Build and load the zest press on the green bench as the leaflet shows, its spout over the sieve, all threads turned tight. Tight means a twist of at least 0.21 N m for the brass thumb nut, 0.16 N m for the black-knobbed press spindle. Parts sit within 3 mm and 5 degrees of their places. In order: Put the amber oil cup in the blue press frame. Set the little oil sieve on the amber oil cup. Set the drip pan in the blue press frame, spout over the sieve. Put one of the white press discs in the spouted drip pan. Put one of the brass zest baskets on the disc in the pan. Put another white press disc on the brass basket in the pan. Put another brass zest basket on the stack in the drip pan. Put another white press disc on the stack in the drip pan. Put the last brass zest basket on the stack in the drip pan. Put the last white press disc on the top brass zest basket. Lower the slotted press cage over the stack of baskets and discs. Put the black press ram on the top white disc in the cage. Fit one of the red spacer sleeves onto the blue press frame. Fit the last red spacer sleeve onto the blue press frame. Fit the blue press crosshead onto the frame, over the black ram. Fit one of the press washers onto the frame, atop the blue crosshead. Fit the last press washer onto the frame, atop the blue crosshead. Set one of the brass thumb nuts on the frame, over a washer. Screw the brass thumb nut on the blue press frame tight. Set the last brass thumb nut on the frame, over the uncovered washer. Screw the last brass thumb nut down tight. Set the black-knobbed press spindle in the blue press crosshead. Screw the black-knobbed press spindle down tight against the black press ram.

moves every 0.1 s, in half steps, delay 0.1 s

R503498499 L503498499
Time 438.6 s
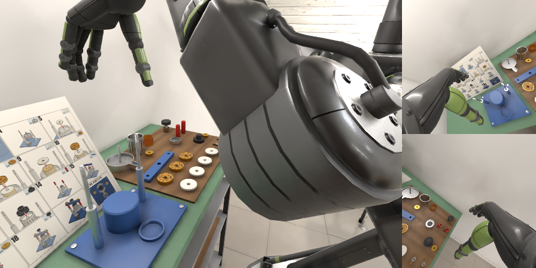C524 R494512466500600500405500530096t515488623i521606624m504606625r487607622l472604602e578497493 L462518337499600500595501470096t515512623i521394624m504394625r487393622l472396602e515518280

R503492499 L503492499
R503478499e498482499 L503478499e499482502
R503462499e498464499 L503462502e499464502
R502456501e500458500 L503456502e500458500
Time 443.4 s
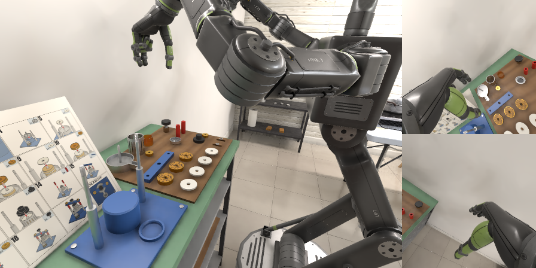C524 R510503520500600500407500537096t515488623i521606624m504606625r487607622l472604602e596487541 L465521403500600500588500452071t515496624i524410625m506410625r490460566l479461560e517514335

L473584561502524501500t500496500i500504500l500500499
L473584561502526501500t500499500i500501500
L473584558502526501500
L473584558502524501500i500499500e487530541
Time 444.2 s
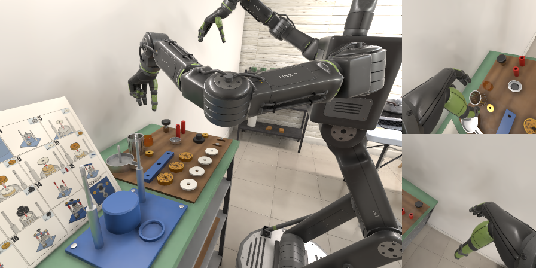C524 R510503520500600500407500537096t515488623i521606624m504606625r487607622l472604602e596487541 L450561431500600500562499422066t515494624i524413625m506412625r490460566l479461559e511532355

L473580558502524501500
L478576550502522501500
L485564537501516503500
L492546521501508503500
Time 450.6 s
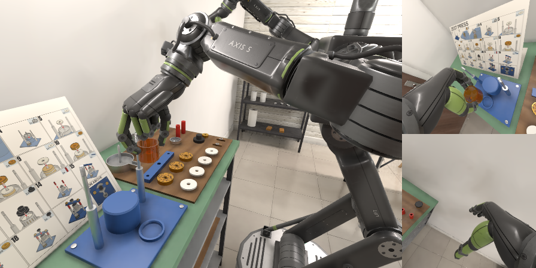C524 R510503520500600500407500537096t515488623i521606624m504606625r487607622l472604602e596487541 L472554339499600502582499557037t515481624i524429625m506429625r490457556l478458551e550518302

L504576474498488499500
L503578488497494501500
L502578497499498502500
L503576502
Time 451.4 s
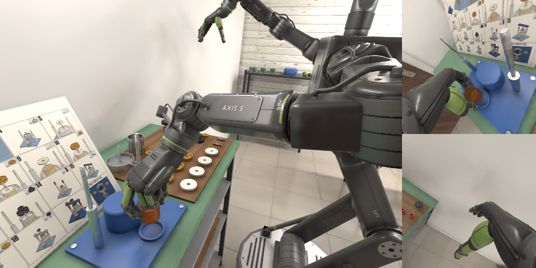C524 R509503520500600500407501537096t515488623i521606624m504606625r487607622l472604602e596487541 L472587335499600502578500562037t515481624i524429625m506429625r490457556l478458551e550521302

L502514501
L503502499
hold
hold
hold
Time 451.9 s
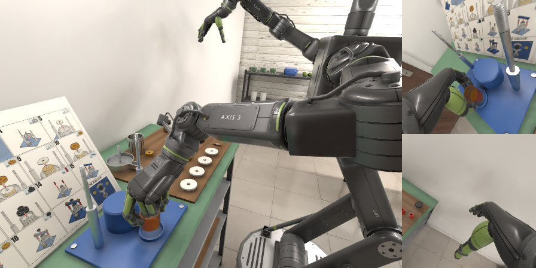C524 R510503520500600500407500537096t515488623i521606624m504606625r487607622l472604602e596487541 L472590335499600502578500562037t515481624i524429625m506429625r490457556l478458551e550522302

hold
L502496504
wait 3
L503506499
L503516499
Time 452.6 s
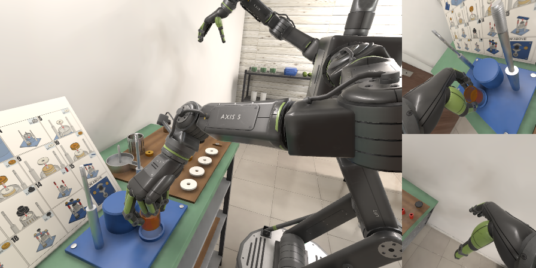C524 R510503520500600500407501537096t515488623i521606624m504606625r487607622l472604602e596487541 L472590335499600502578500562037t515481624i524429625m506429625r490457556l478458551e550522302

L504518500
L503514499
L502512501
L503510502
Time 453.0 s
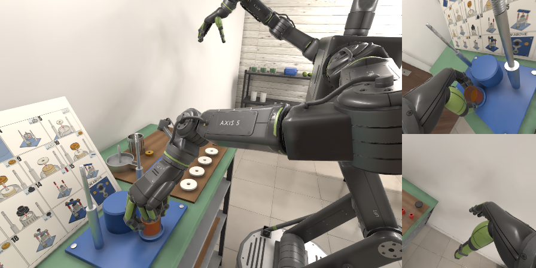C524 R510503520500600500407501537096t515488623i521606624m504606625r487607622l472604602e596487541 L472594335499600502578500562037t515481624i524429625m506429625r490457556l478458551e549523302

L503504502
hold
hold
Lt501488498i499506499m501505499
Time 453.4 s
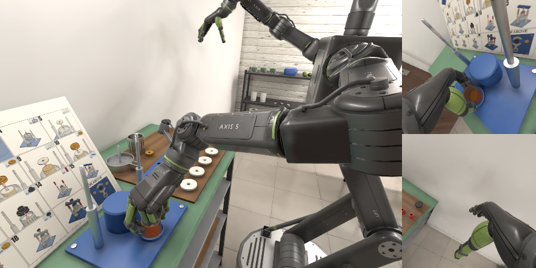C524 R510503520500600500407501537096t515488623i521606624m504606625r487607622l472604602e596487541 L472595335499600502578500562037t514481624i524429625m506429625r490457556l478458551e549524303

Lt500496500i500502500m500502500
Lt500501500i500499500m500499500
Lt500503500i500497500m499497500
Lt500505500i500495500m500495500
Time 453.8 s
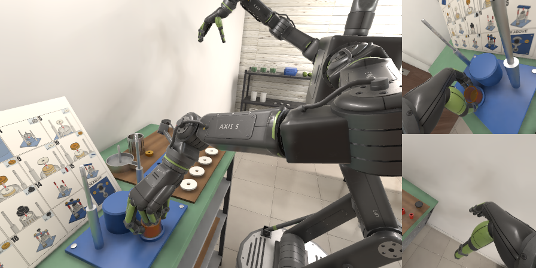C524 R510503520500600500407501537096t515488623i521606624m504606625r487607622l472604602e596487541 L472595335499600502578500562041t514483624i524427625m506428625r490457556l478458551e549524303

Lt500507500i500491500m500490500r500502503l501502502
Lt501504500i500493500m500493500r500501503l501503503
Lm500496500r500502507l500502505
hold
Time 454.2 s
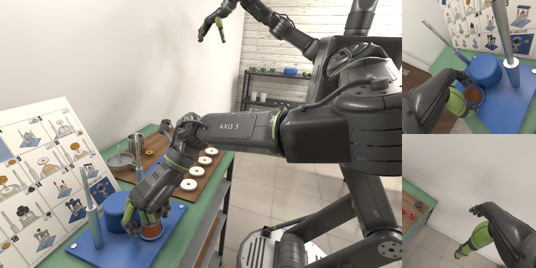C524 R510503520500600500407501537096t515488623i521606624m504606625r487607622l472604602e596487541 L472595335499600502578500562054t515489624i524419625m506419625r490458559l479461554e549524303

Lt500499500r500500504l500500503
Lr500500502
Lr500500502l501500502
hold
Ll500500502
hold
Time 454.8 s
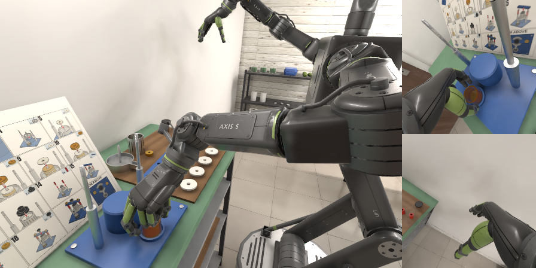C524 R510503520500600500407501537096t515488623i521606624m504606625r487607622l472604602e596487541 L472595335499600502578500562054t515488624i524419625m506419625r490459565l478461559e549524303

L502494501t500506500i500494500m500494500l500500501
L503472502t500508500i500492500m500492500
L503446506
L509426524500506500500
L516420547501512498500
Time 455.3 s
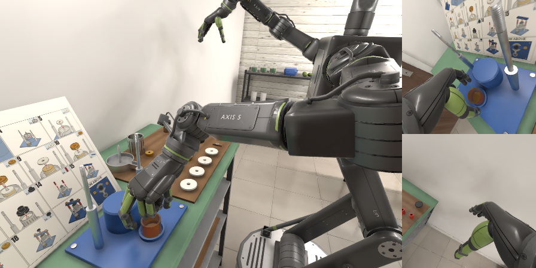C524 R509503520500600500407501537096t515488623i521606624m504606625r487607622l472604602e596487541 L473586337499600502580500561069t515495624i524411625m506411625r490459565l479461560e550521302

L522438573500520500500
L527468592500526500500
L530490603500526500500e464518521
L530500606500526500500e457522530
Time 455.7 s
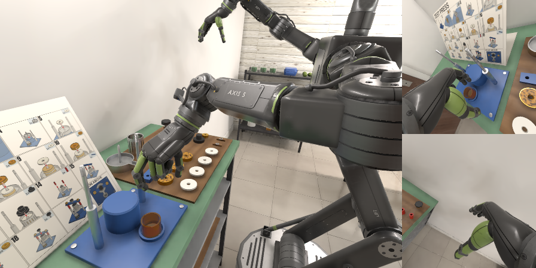C524 R510503520500600500407501537096t515488623i521606624m504606625r487607622l472604602e596487541 L478578356499600502589500546069t515495624i524411625m506411625r490459565l479461560e546523304

L528502607500528500500e455528534
L524504605499528497500e451534540
L519502606500528500500e449538547
L513502608500530500500
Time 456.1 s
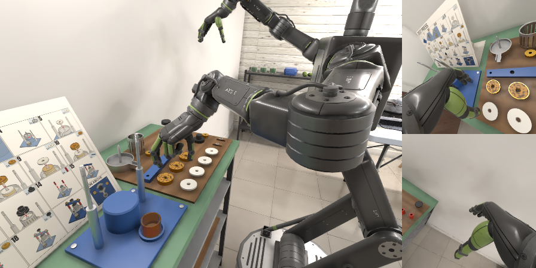C524 R510503520500600500407501537096t515488623i521606624m504606625r487607622l472604602e596487541 L482578376500600501596500529069t515495624i524411625m506411625r490459565l479461560e538528310

L507504606500530500500
L501504608500528500500
L495502606500528500500
L491502606500528500500
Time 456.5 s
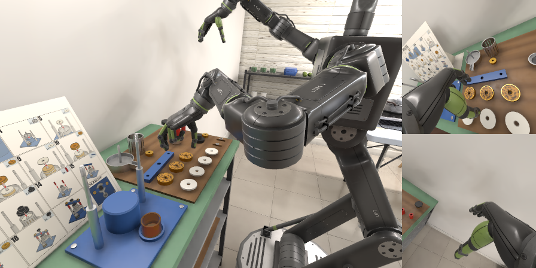C524 R510503520500600500407501537096t515488623i521606624m504606625r487607622l472604602e596487541 L483579399500600501600500508069t515495624i524411625m506411625r490459565l479461560e527536324

L485502605502528501500
L482502605502528501500e463510578
L480500604501528503500e466504582
L480502604501526503500e472504583
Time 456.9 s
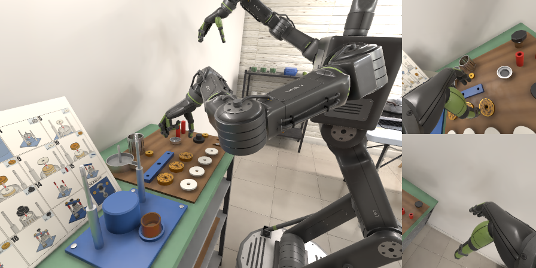C524 R510503520500600500407500537096t515488623i521606624m504606625r487607622l472604602e596487541 L478580426500600500599500484069t515495624i524411625m506411625r490459565l479461560e516540346

L480506600502526501500
L481512595502526501500
L484534574500520500500
L490550548502512501500
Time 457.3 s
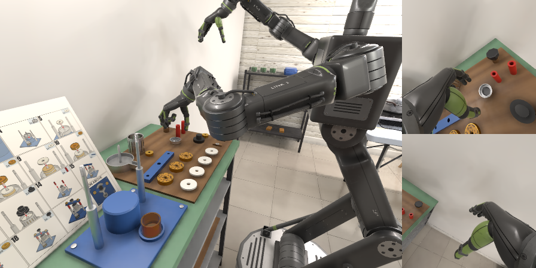C524 R510503521500600500407501537096t515488623i521606624m504606625r487607622l472604602e596487541 L474584446501600500594499466069t515495624i524411625m506411625r490459565l479461560e513542362

L496548523502506501500
L500534504502502501500
L502518497
hold
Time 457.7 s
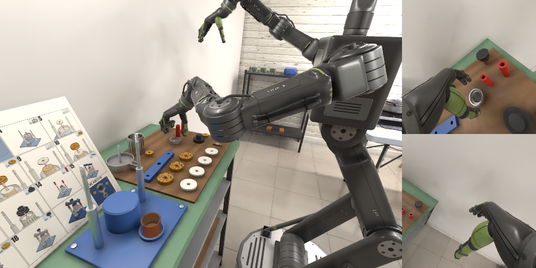C524 R510503520500600500407501537096t515488623i521606624m504606625r487607622l472604602e596487541 L473592449500600500593500463069t515495624i524411625m506411625r490459565l479461560e514546365

hold
hold
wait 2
L500498496
hold
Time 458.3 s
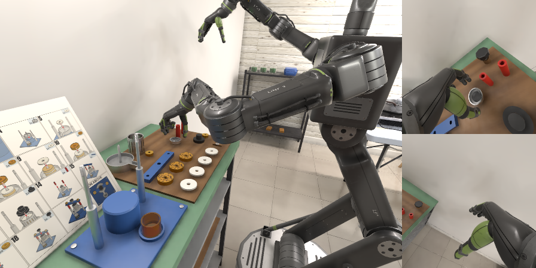C524 R510503520500600500407501537096t515488623i521606624m504606625r487607622l472604602e596487541 L473593449500600500593500464069t515495624i524411625m506411625r490459565l479461560e514546364

hold
hold
L501514498t500495500i500505500m500505500
L501528498
L501530498499502502500t500495500i500505500m500505500
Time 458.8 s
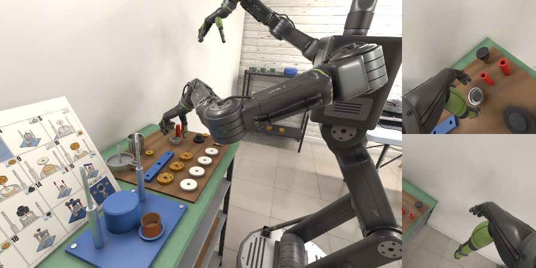C524 R510503520500600500407500537096t515488623i521606624m504606625r487607622l472604602e596487541 L473595449500600500593500464065t515493624i524413625m506414626r490459565l479461560e515548364

L502524497t500496500i500505500m500505500
L502514497t500496500i500505500m500505500
Lt500496500i500505500m500505500
L501498498t500496500i500505500m500505500
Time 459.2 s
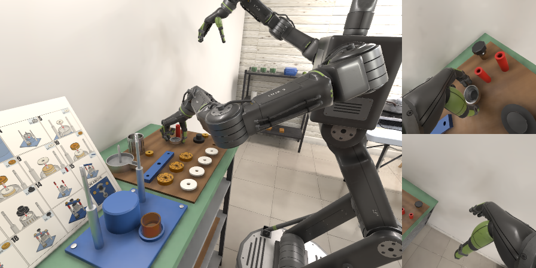C524 R510503520500600500407501537096t515488623i521606624m504606625r487607622l472604602e596487541 L473599449499600500593500463053t515488624i524420625m506420626r490459565l479461560e515549364

Lt500496500i500505500m500505500
Lt500496500i500505500m500505500
Lt500496500i500505500m500505500
Lt500501500i500501500m501502500
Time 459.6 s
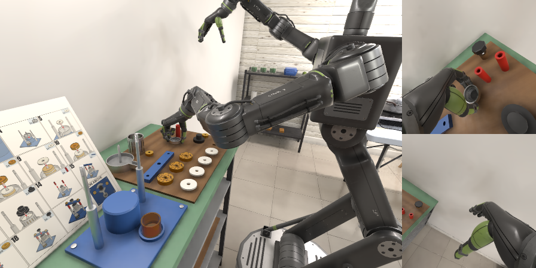C524 R510503520500600500407501537096t515488623i521606624m504606625r487607622l472604602e596487541 L473599449499600500593500463044t515485625i524426626m506426626r490459565l479461560e515549364

Lt500495499i499502499m500502499
Lt500488498i499504499m500504498r500500497l501500498
Lt501483498i499506499m500506498
Lt501485498r500500497l501500497
